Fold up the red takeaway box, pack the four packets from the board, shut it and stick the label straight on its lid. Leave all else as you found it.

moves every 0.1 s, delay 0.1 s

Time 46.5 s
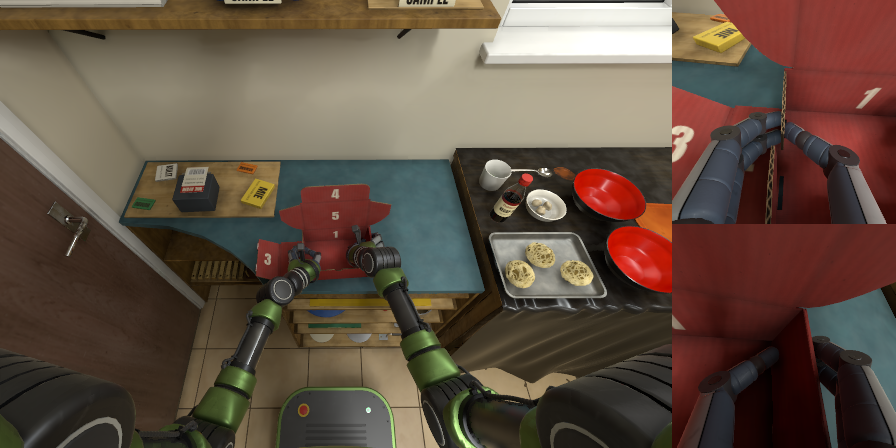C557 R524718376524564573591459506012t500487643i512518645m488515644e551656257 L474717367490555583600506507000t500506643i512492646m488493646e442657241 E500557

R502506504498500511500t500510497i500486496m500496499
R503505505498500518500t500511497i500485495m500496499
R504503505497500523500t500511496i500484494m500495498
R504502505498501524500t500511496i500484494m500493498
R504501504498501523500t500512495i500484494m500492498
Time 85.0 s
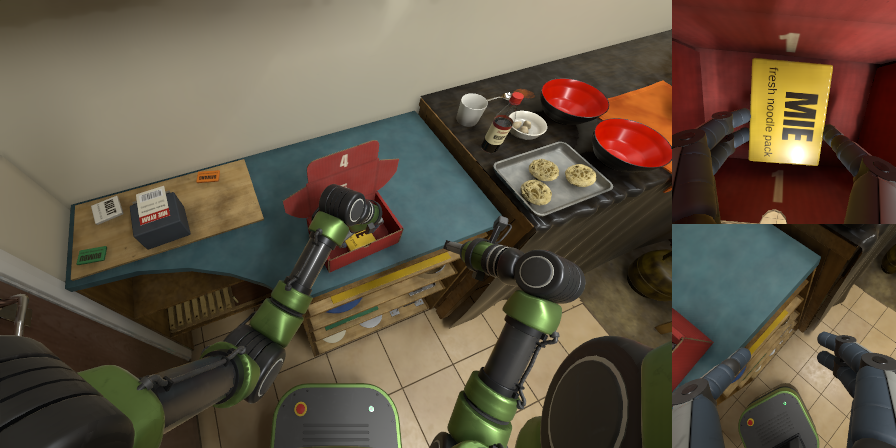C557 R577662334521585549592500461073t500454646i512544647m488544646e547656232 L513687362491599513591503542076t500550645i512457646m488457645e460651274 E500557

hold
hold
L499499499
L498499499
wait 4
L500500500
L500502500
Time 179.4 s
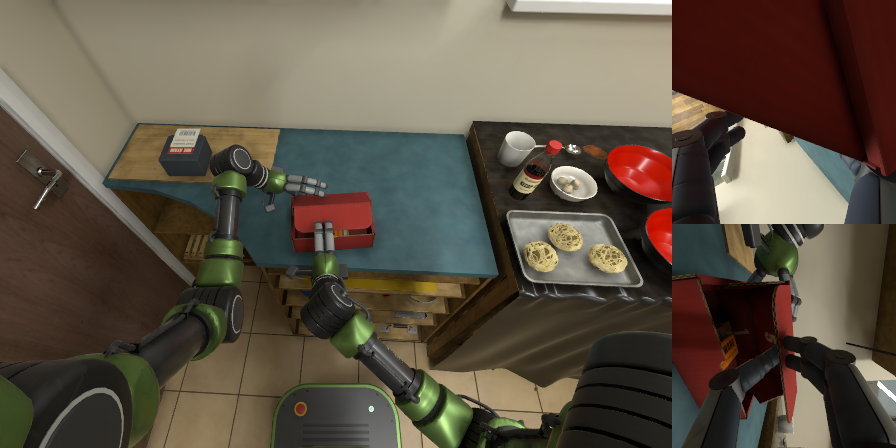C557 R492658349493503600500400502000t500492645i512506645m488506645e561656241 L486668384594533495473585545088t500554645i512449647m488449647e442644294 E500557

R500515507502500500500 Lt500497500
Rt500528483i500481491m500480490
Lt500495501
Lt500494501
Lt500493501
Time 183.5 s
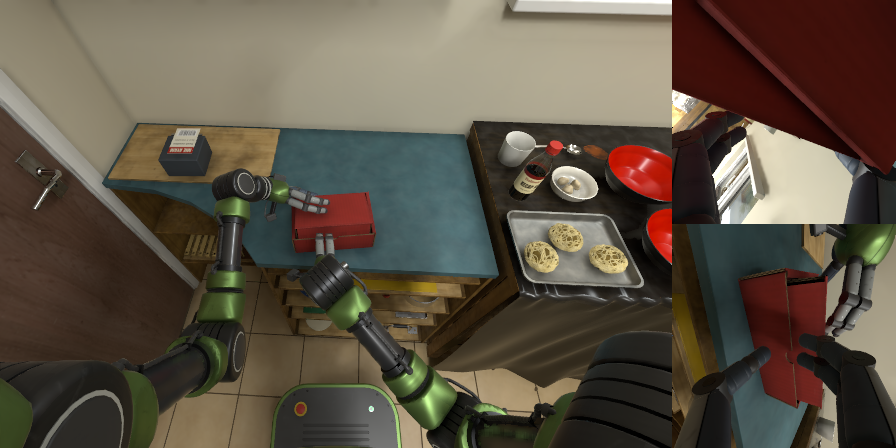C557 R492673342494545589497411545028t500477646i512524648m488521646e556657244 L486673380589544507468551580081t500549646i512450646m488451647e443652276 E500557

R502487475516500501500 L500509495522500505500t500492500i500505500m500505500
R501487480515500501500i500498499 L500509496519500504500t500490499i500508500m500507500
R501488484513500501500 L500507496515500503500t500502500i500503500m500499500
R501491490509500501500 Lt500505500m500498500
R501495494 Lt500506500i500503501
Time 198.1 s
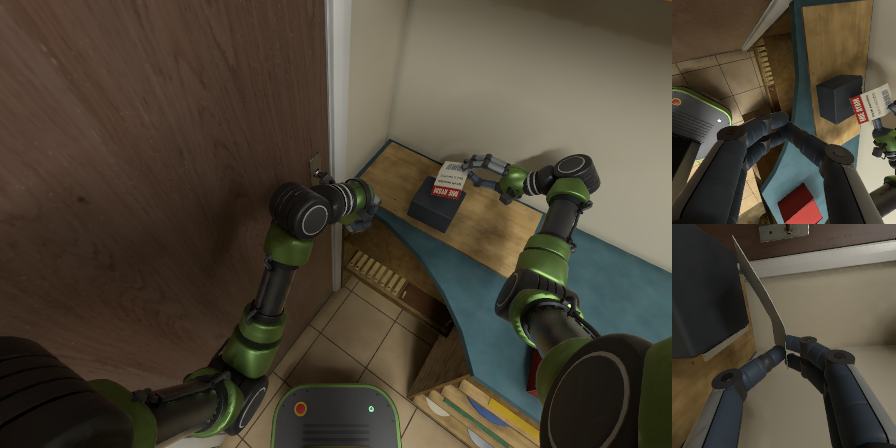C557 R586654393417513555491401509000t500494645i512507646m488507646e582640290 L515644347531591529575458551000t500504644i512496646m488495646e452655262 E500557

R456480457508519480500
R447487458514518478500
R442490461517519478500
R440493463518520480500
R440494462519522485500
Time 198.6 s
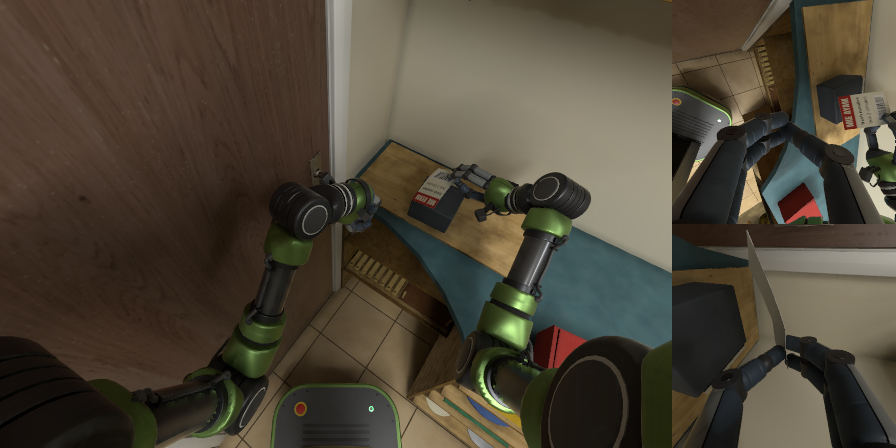C557 R569649379441525576465406504000t500494645i512507646m488507646e561655262 L515644347531591529575458551000t500504644i512496646m488495646e453655263 E500557

R441496460519524491500t500507497m500493497
R444497456519525499500
R448499453519525507500
R459500458516520510500
R474500471511512509500
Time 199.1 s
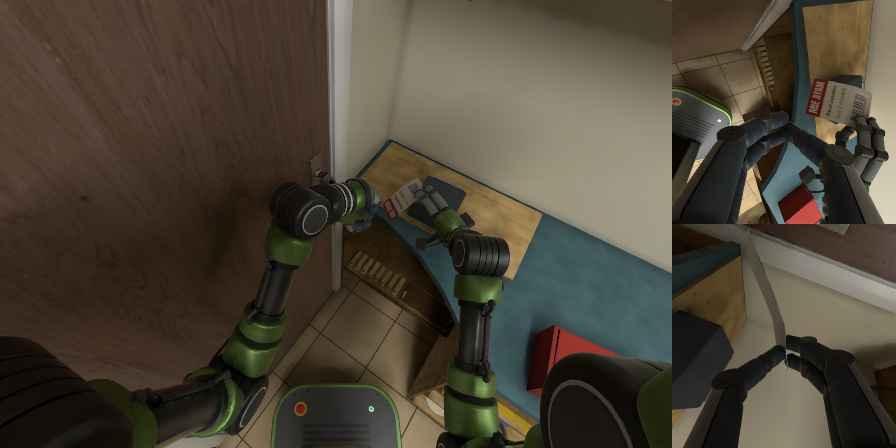C557 R548648363472508596458409495000t500494645i512507646m488507646e555654224 L515644347531591529575458551000t500504644i512496646m488495646e453655263 E500557

hold
hold
hold
hold
R500499499
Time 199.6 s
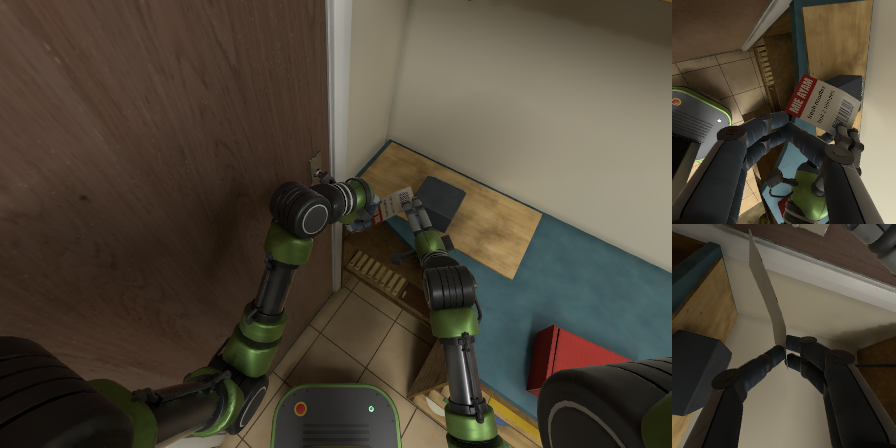C557 R543648358479499598464407492000t500494645i512507646m488507646e557653219 L515644347531591529575458551000t500504644i512496646m488495646e453655263 E500557

B497497493
B493492482
B487486467
B481481454
B476477443
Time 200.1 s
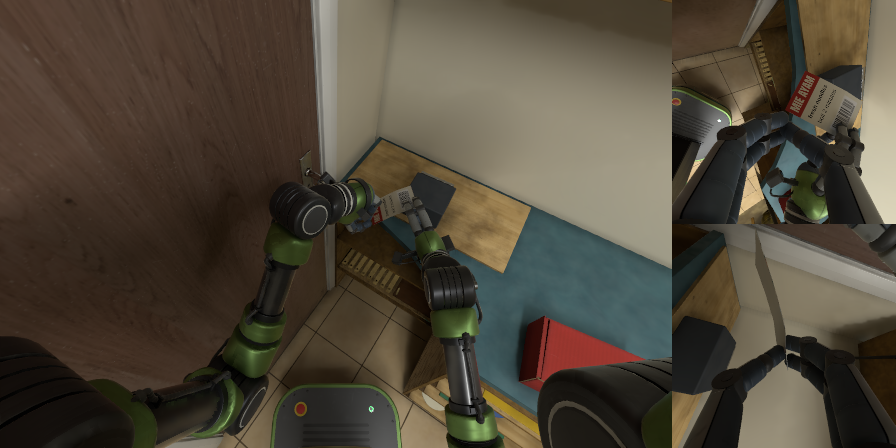C557 R544648358479500598463407492000t500494645i512507646m488507646e559653215 L516644347531591529575458551000t500504644i512496646m488495646e456655262 E500557

B472473434
B469470427
B467469422
B466469420
B466469420
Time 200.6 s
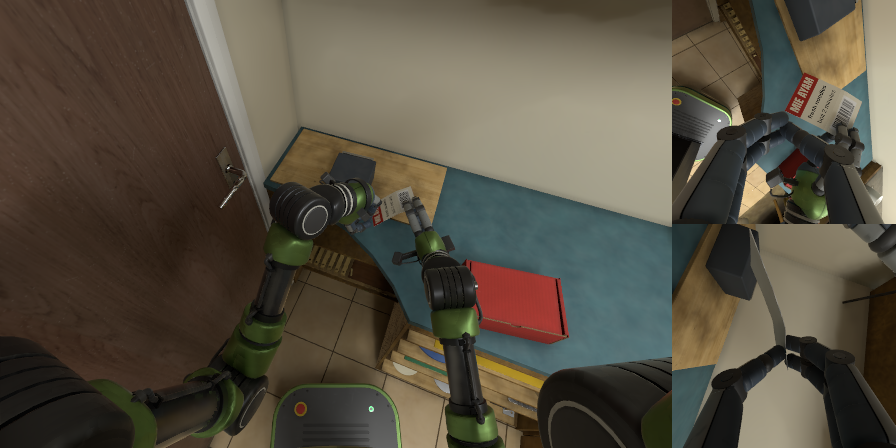C557 R543648358479499598464407492000t500494645i512507646m488507646e558653215 L515644347531591529575458551000t500504644i512496646m488495646e455655262 E500557

B468470424
B471472430
B475475439
B479479449
B484484461
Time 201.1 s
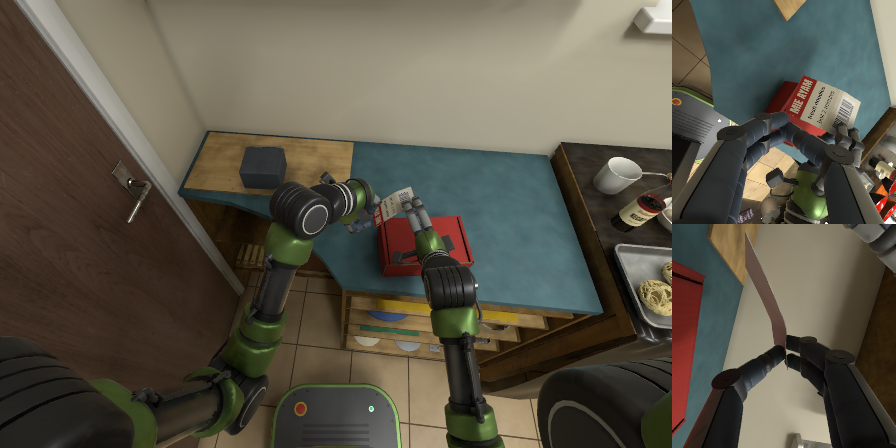C557 R543648359479499598464407491000t500494645i512507646m488507646e557653218 L515644348530591529575458551000t500504644i512496646m488495646e454655263 E500557

Rt500506498i500494497 B490490474
B495495488
hold
hold
hold
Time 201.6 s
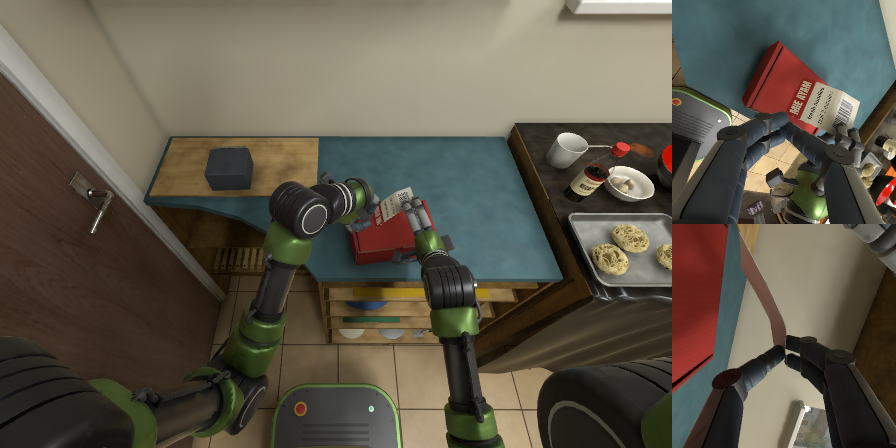C557 R543648359479499598464407491000t500494645i512507646m488507646e557653219 L515644348531591529575458551000t500504644i512496646m488495646e453655263 E500557

hold
hold
hold
hold
hold
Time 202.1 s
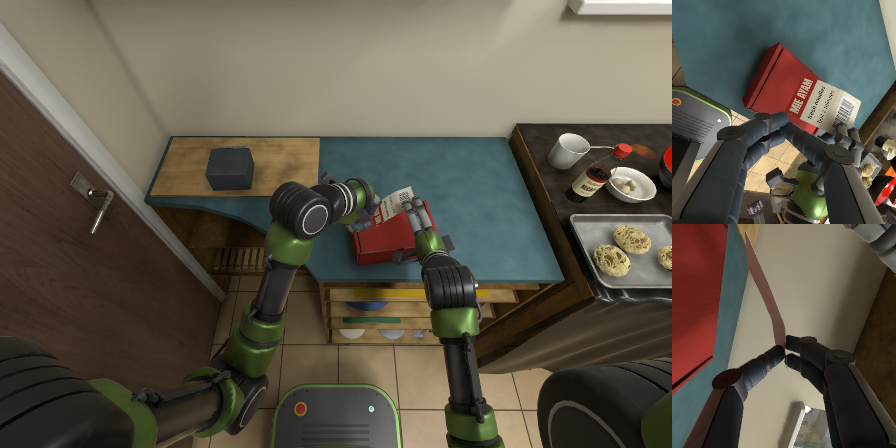C557 R543648358479499598464407492000t500494645i512507646m488507646e557653219 L515644347531591529575458551000t500504644i512496646m488495646e453655263 E500557

R498506498505498498500 L499511506500500499500
R498512497509496496500 L499521512500501497500
R498518495513494494500 L500531517500501496500
R497519495515494493500 L500534518501501496500
R497520495515494493500 L499535519501501496500
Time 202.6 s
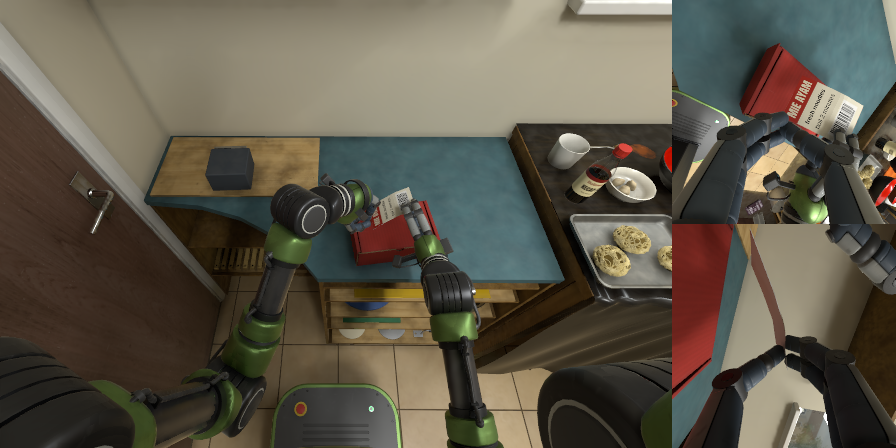C557 R543651358474491596461410481000t500494645i512507646m488507646e556651215 L515650351533590529574456551000t500504644i512496646m488495646e451655261 E500557

R497519495515494494500 L499533518501501496500
R498514495511496495500 L499524514m500501499
hold
hold
Li500501500
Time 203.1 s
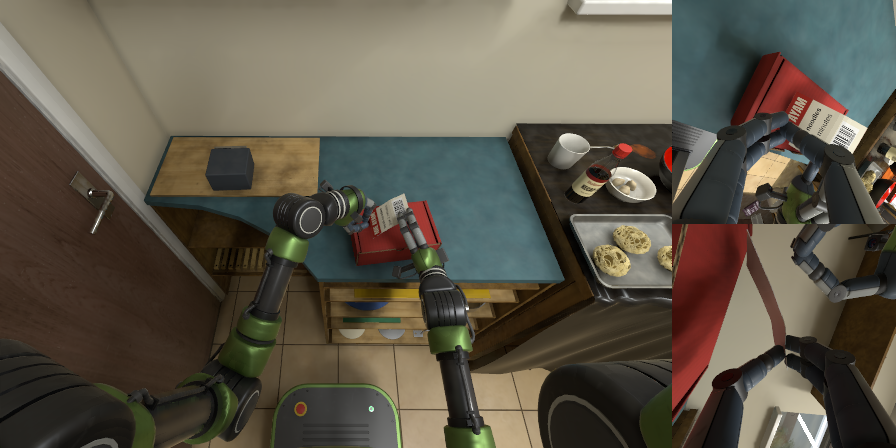C557 R542657356468478592456417465000t500494645i512507646m488507646e556651212 L515661357537588529573453549000t500504644i512496646m488496646e450655260 E500557

hold
hold
R500503500500499500500 L508504500
R501505500501499500500 L516508501
R501506499 L522514501
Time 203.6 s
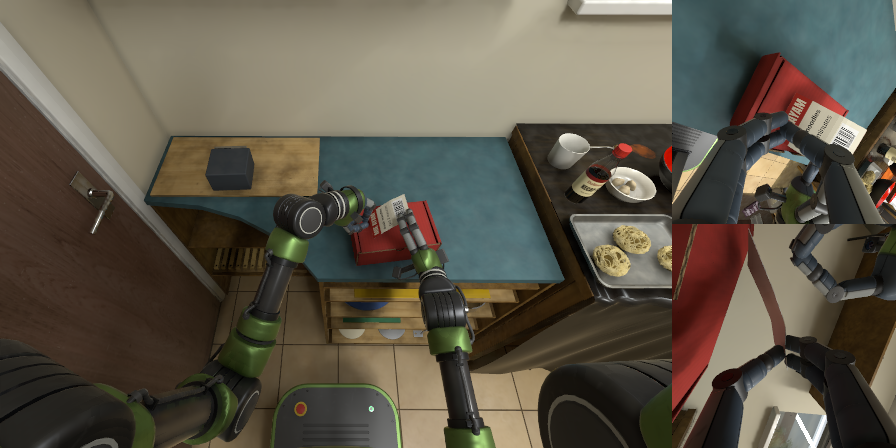C557 R542657356467478592456417465000t500494645i512507646m488507646e555651213 L516661357537588529573453549000t500504644i512496647m488496646e451655261 E500557

R500506499 L523516502
R499504499 L519518501
R498503499 L514518501
L509517500
R498501499 L506516500
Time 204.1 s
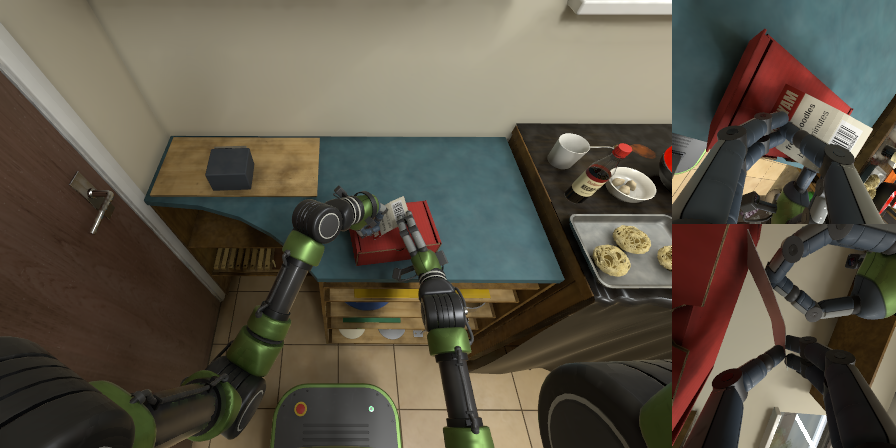C557 R542660356467477592456418464000t500494645i512507646m488507646e555651213 L524668358537588529573453549000t500504644i512496647m488496646e452655261 E500557

R498501499 L504513499
L502510499
L501508499i500502499
R499499499t500507497i500496499m500492496 L501508499t500499499m500500501
hold
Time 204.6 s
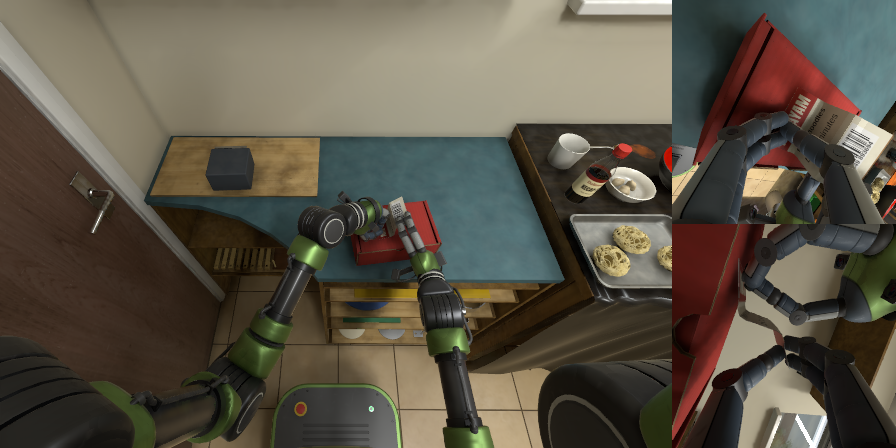C557 R541660357467478592456418464000t500493646i512505645m488508647e556651213 L526672359537588529573453549000t500505645i512496646m488498644e452655261 E500557

Lt500489494i500509496m500506498
Lt500479488i500516492m500513494
Lt500474483i500520488m500517491
Ri500499499m500490495 Lt500475485i500519489
hold
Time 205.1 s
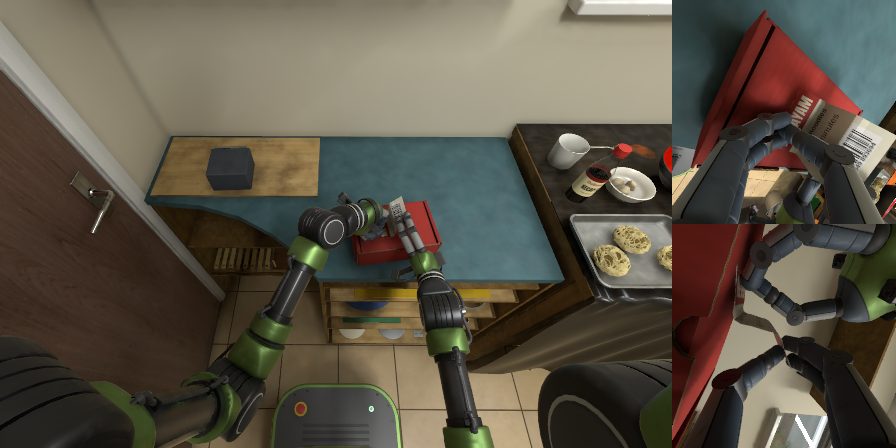C557 R541660356467478592456418464000t500493646i512505646m488508647e556651213 L526673359538588529573452549000t500501642i512500645m488500643e452655261 E500557

Rt500504499m500495498 Lt500478486
Rt500499500i500499500m500500501
Rt500498500i500501500m500502500 Lm500515492
Rt500497500i500503500m500503500
Rt500496500i500505500m500504499
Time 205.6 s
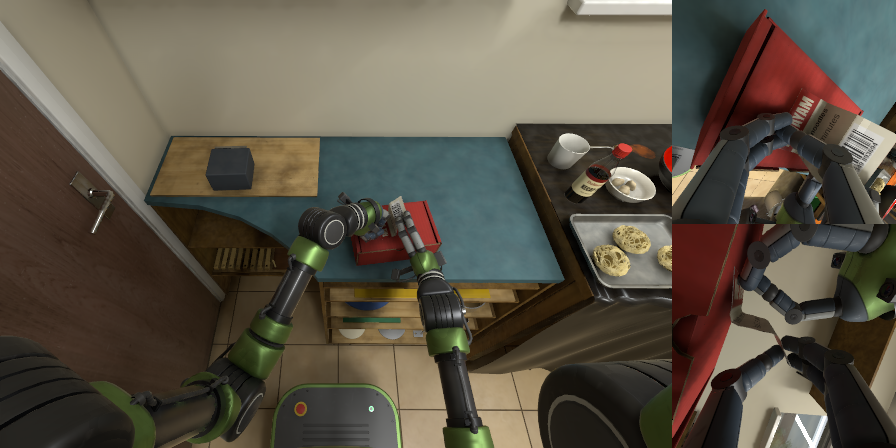C557 R541660357467477592456418464000t500491646i512505646m488510647e556651213 L526673359537588529573453549000t500500642i512500645m488500643e452655261 E500557

Rt500491500i500509501m500507500
Rt500486500i500512501m500509500
Rt500487499m500507500
Rt500489499
Ri500503500
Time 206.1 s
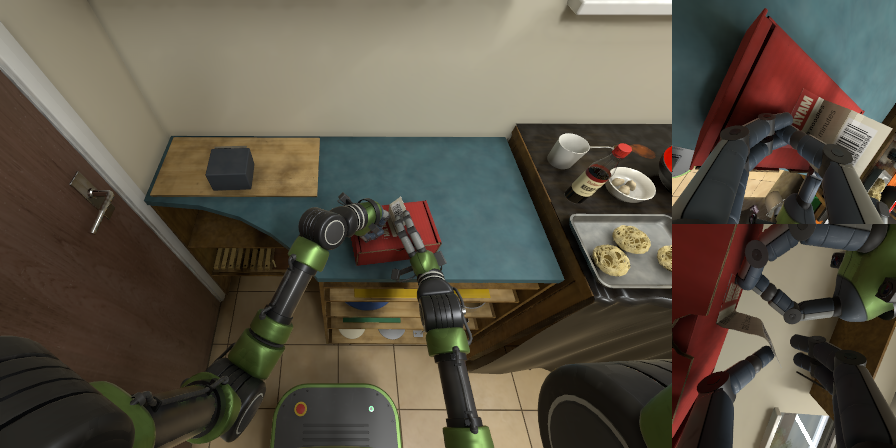C557 R541660357467477592456418464024t500477645i512518647m488519647e556651213 L526673359537588529573453549000t500500642i512501644m488500644e452655261 E500557

R502499500
R505499500t500500501
R511498501t500502500
R515498501t500503500
R520498502t500504500
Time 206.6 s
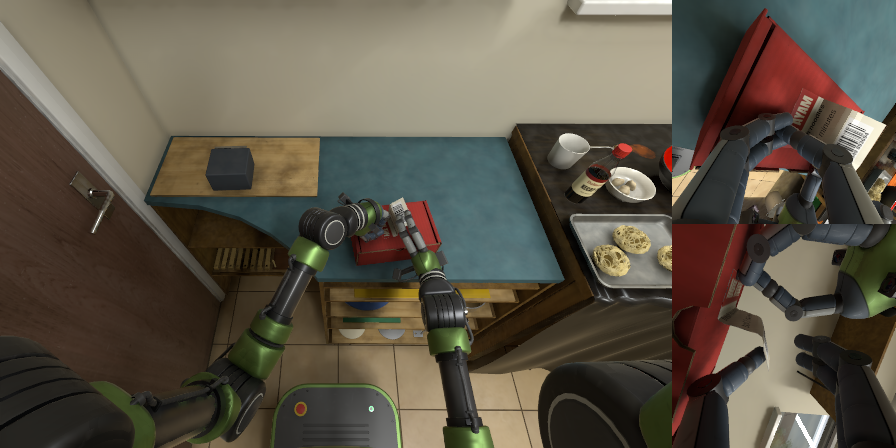C557 R543660357467477592456418464029t500474645i512520647m488520647e554651213 L526673359537588529573453549000t500500642i512501644m488500644e452655261 E500557

R524498502t500504500
R527498502t500505500
R529496503
R530494503
R529491503t500501500
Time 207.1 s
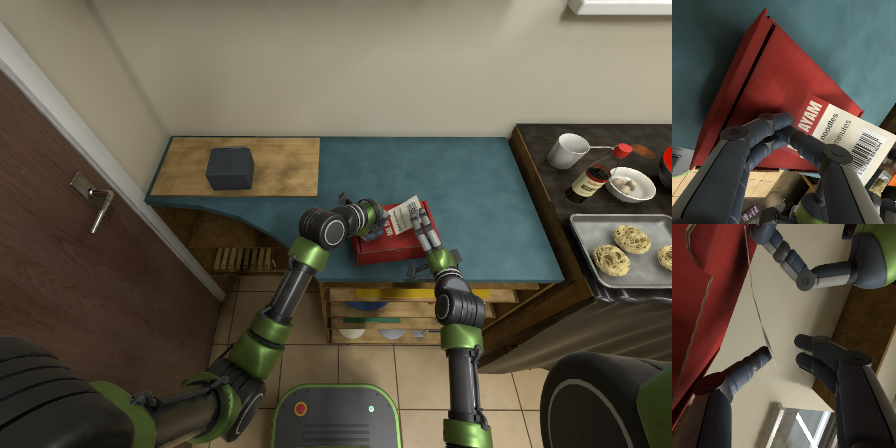C557 R553659358467477592456418464024t500479645i512520647m488520647e548652216 L526673359537588529573453549000t500500642i512501644m488501643e452655261 E500557

R531487503
R536481504
R543477505
R548473506
R549473506
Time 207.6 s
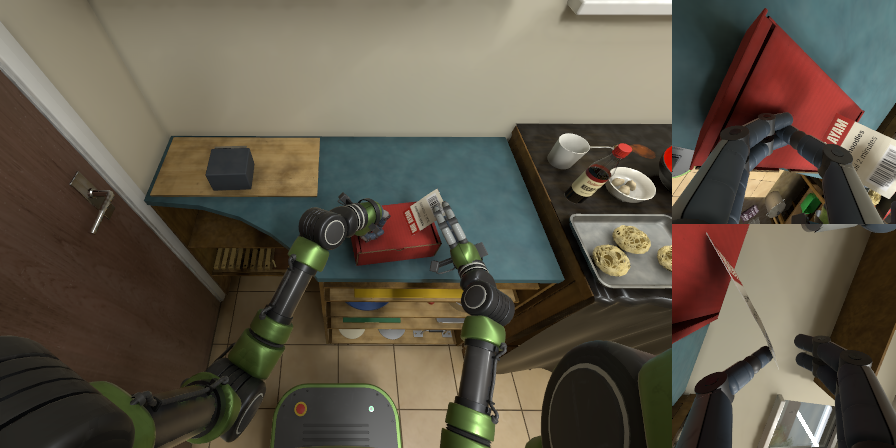C557 R567653360467477592456418464023t500480645i512520647m488520647e544654224 L526673359537588529573453549000t500500642i512501644m488501643e452655261 E500557

R548474505t500500501
R538480504
R524487502t500499501
hold
Rt500499500
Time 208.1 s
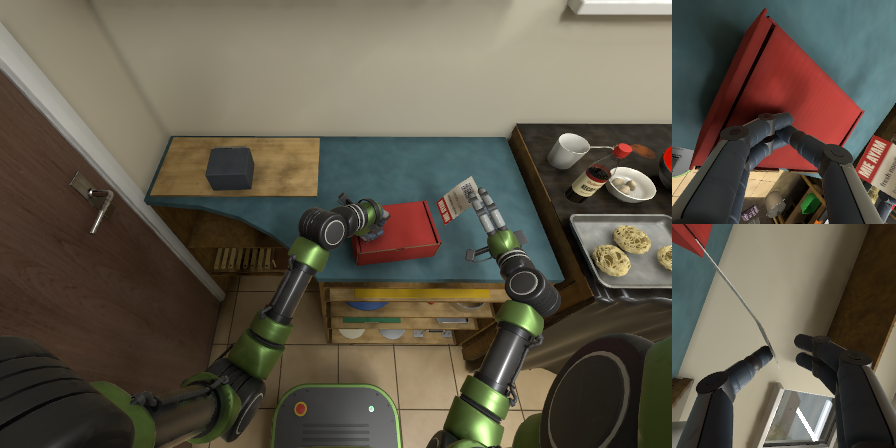C557 R583645362467477592456418464023t500479646i512520647m488520647e546656234 L526673359537588529573453549000t500500642i512501644m488501643e452655261 E500557

R500499499
Rt500500499
hold
hold
hold
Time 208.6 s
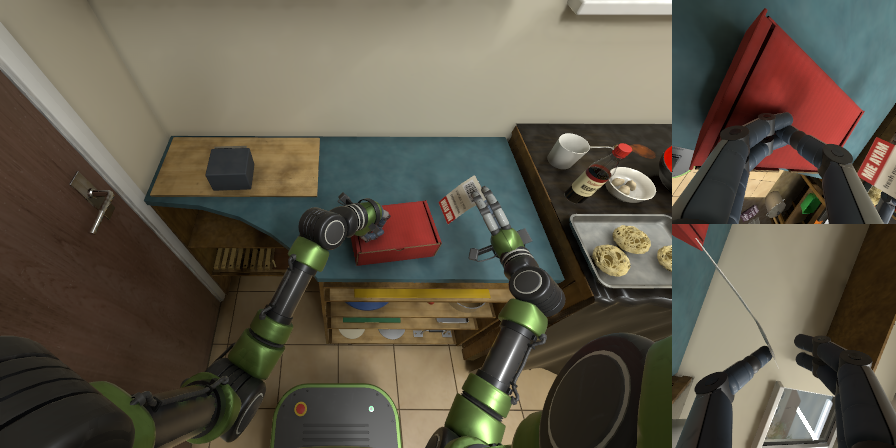C557 R583644362467477592456418464024t500479645i512520647m488520647e546656234 L526673359537588529573453549000t500500642i512501644m488501643e452655261 E500557

R484497497i500497500m500496500 L494482499
R467495495i500495500m500494500 L489463498t500484490i500513493m500511494
R453493493 L482444498t500488494i500510495m500508496
R448492491i500495500m500494500 L477438496t500491496i500507497m500505498
R447492491i500495500m500494500 L474438495t500491496m500505498
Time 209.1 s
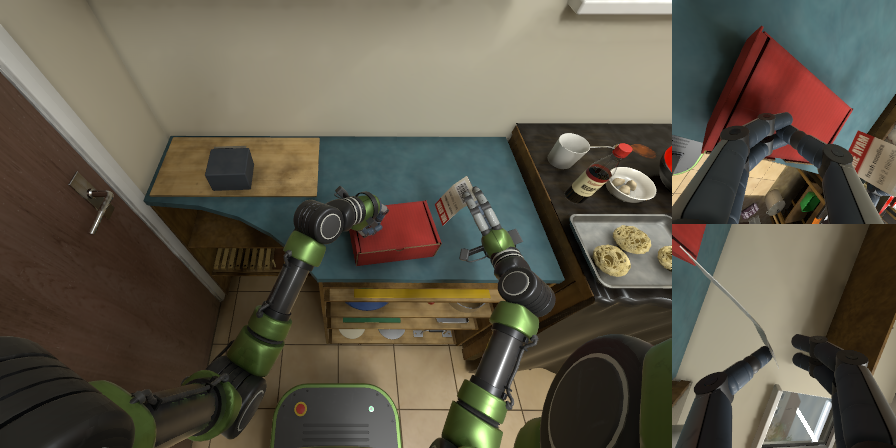C557 R573643361467478592456418464019t500479645i512516647m488515647e544654226 L523662358537588529573453549000t500501643i512500645m488500644e452655263 E500557

R447492491i500495500m500494500 L474442495t500494498i500505498m500503499
R447493492i500495500m500494500 L481458497t500496498i500503498m500501499
R448493492i500495500m500494500 L489477498t500498499i500502499m500501500
R448493492i500495500m500495500 Lt500499500i500501499m500499500
R450493492i500495500 Lt500502501i500499500m500498501
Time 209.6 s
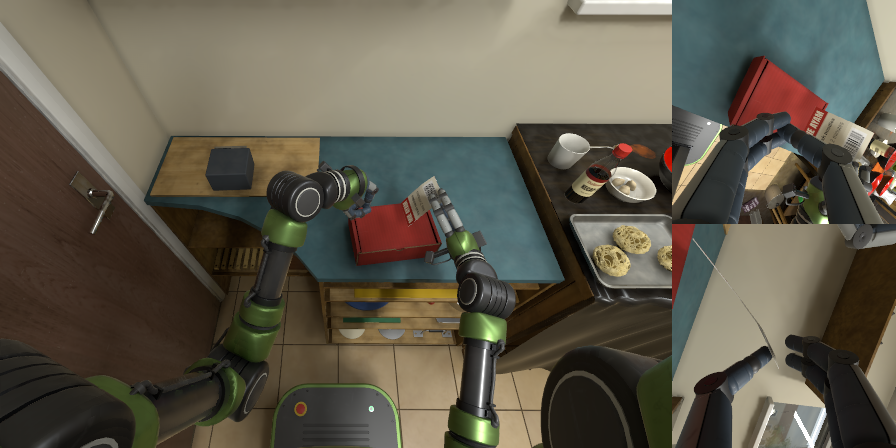C557 R553641358467478592456418464012t500479645i512509647m488507647e550652215 L515645357537588529573453549000t500502644i512498646m488498645e453654268 E500557

R463494494t500503499i500499499m500498498 Li500499500m500497501
Rt500506498i500498498m500496497 L500499499t500502500i500499500
Rt500508497i500496497m500495497
R498499499
Rt500503499i500498499
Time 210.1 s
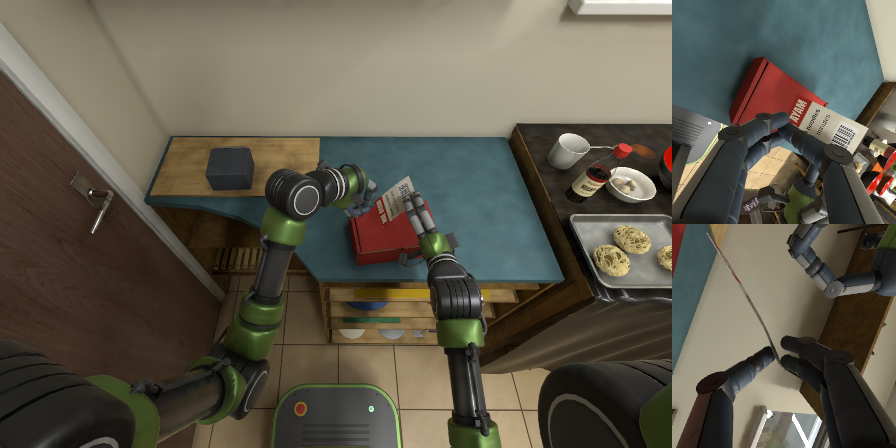C557 R542639356467477592456418464000t500485643i512504645m488501644e555651214 L515644357537588529573453549000t500503644i512497646m488497645e453654268 E500557

Rt500500501i500500501m500500501
hold
Rt500501500m500499500 Lt500502500i500499500
R500504499t500502499i500498499m500498499e500505500 L499505499m500497501e500505500
R500513499m500497499e500513500 L499513499e500513500
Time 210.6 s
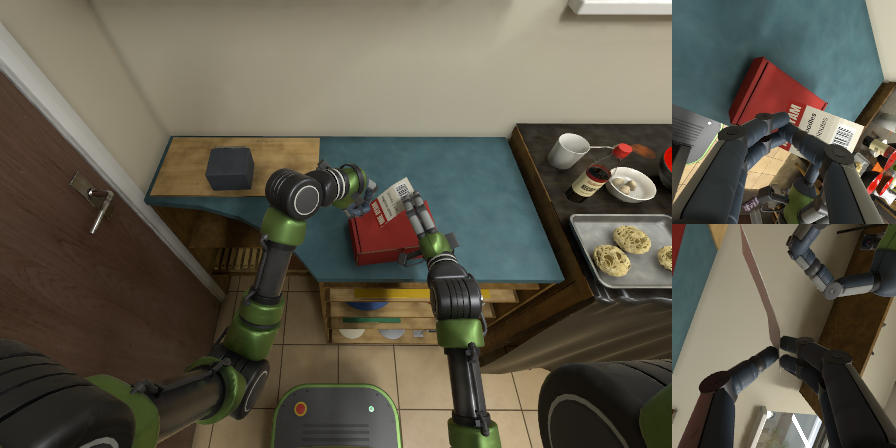C557 R542639356467477592456418464000t500486644i512503645m488501645e555651214 L515644357537588529573453549000t500503643i512497646m488497645e453654268 E500557

R500523499e500521500 L499523499i500498500e499522499
R499530499t500502500e500526500 L500530499e499527498
R499532499t500503500e500528500 L500532499t500502501i500498501e499529498
R499530499e500529500 L500530499t500503501m500496501e500529499
R500524499i500498500m500497499e500529501 L500524498i500498501e501528503
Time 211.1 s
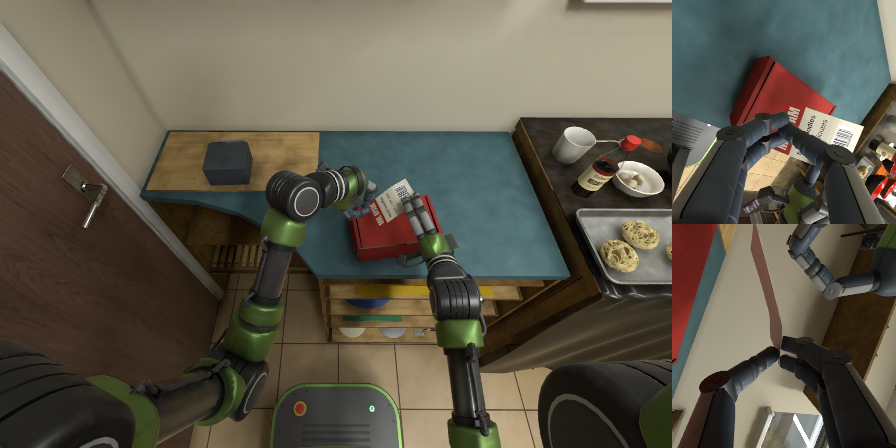C557 R542641356467477592456418464000t500486644i512503645m488500645e555652213 L515646357537588529573453549000t500503643i512497646m488497645e453655267 E500557

R500514499t500504499i500497500e500522501 Le502520504
R500506499i500496499m500496498
Rm500495498 Lt500502500
Rt500505498i500496498 L499500499
Lm500501500
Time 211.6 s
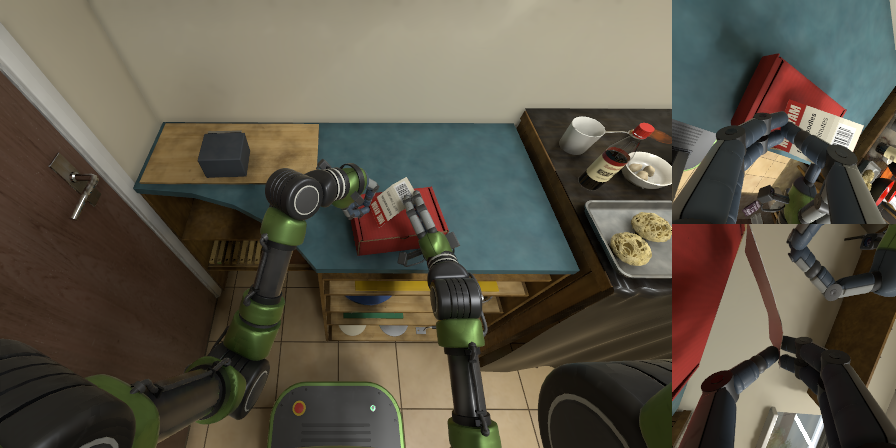C557 R542639356467477592456418464000t500487644i512502645m488500645e555651214 L515644357537588529573453549000t500506643i512496646m488493646e453654268 E500557

Lt500497499i500502499m500504499
Lt500494498i500504498m500506498
R500502499501502501500 L500501499
R500505499503506501500 L501503499t500501500i500500501m500501500
R501508498504510501500 L501504498t500501501
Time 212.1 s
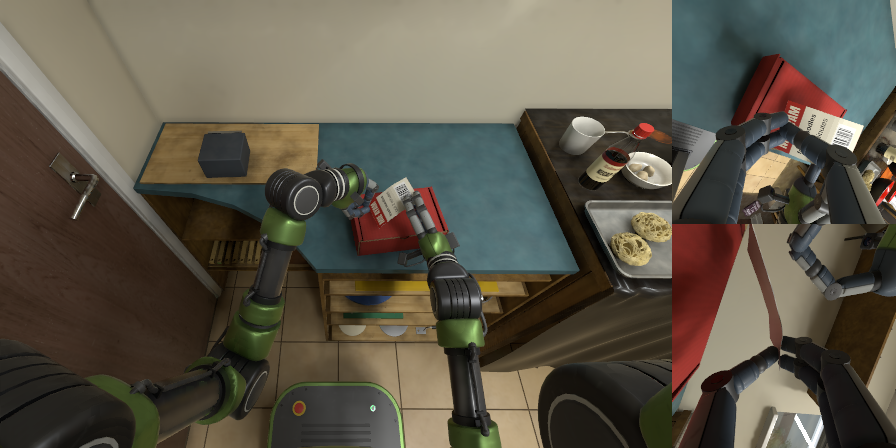C557 R542639356468477592456418464000t500487644i512502645m488500645e556651213 L515644357537588529573453549000t500504643i512496646m488496645e453654268 E500557

R501509498505513501500 L502505498
R500507497505512500500 L501505498i500501499
hold
R500501498502504500500 Lt500499500
hold
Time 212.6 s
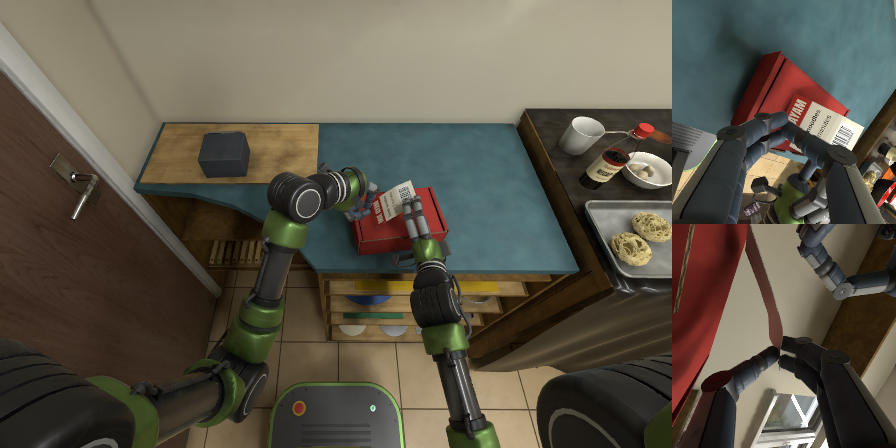C557 R542642356481472594451419466000t500487644i512502645m488500645e560651213 L515646357537588529573453549000t500505644i512496646m488495646e453654267 E500557

hold
Lt500499500m500502500
L500499499
R499503500501500499500 L503501499i500502500
R499507500502499498500 L506502500t500498500m500502499
R500508500502499494500 L511504500
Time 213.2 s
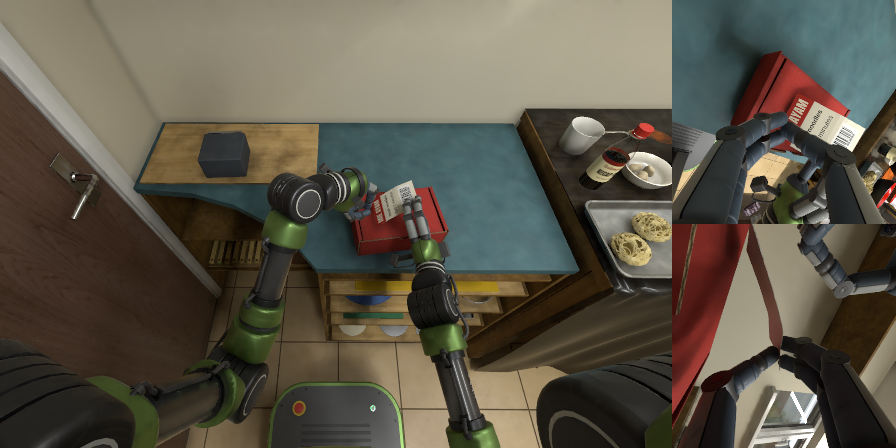C557 R542643356482471594451420466000t500487644i512502645m488500645e561651213 L516647357537588529573453549000t500505644i512495646m488496646e453654267 E500557

R502507500502499491500 L515506501i500502499
R502505499502500488500 L518507501
R503505499502500486500 L518508501
R503505499503500483500 L517509501
R504506500503500480500 L515509501
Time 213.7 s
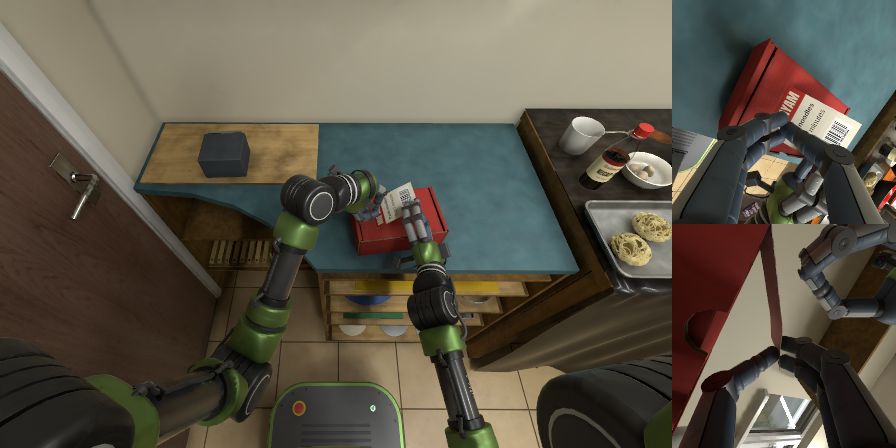C557 R543646356477471593441428463000t500487644i512502645m488500645e559651213 L522649358537588529573453549000t500505645i512496647m488495646e455654267 E500557

R503507500503500479500 L513509501
R502506500503500480500 L511508500i500503499
R500505499503500482500 L507506500
R498504499502500485500
R497503498
